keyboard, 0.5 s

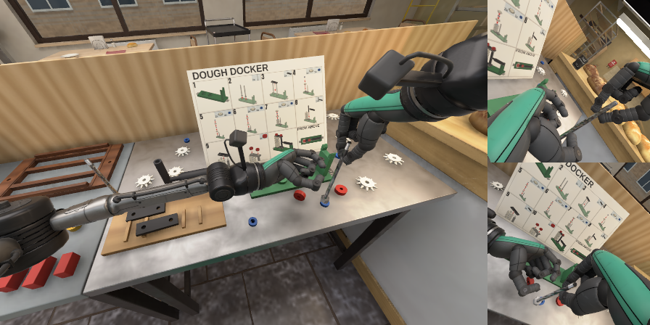R 180 221 246, 0 100 -1, -15 1 99, 0, tips 15 37 124, 16 55 126, 6 45 63, -10 43 56, -22 41 51. L 162 278 250, 92 8 -39, -39 -7 -92, 16, tips 17 -25 107, 17 -69 108, 6 -43 74, -10 -40 65, -22 -40 59. Base. Head 8 28. Camera 410, -3 69 72, 100 4 0

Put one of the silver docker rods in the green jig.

L> a29 r2 w13 ring 0 0 1 little 1 1 1
